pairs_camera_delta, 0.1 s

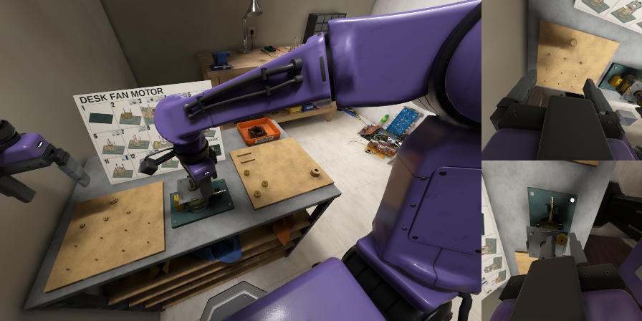R -101 74 432, 0 70 72, 62 56 -54, 31. L -415 59 361, 0 70 72, 92 -28 27, 94. Base. Head -23 46. Camera 478, 0 -70 -72

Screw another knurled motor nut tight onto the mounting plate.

R: position x=+10 y=-20 z=-18 rotation rx=+0.0 ry=-11.1 rz=-11.5 | L: position x=+0 y=+0 z=+0 | base forward=+0 left=+0 turn_left=+0.0
